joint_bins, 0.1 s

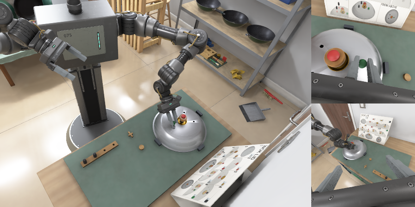R joints 119 40 -63 144 -66 1 -29, 400 -66 1321, 46 69 -56, 85 -53 4, 110. L joints 95 50 -117 121 -56 -51 -18, 561 344 962, 67 12 -74, 17 -98 0, 20. Torso joints 788. Base. Camera 1082 -99 1904, -55 33 -77, 40 91 10

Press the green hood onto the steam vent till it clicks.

128 128 128 128 128 128 128 255 127 128 128 126 130 128 125 1 128 128 128 128
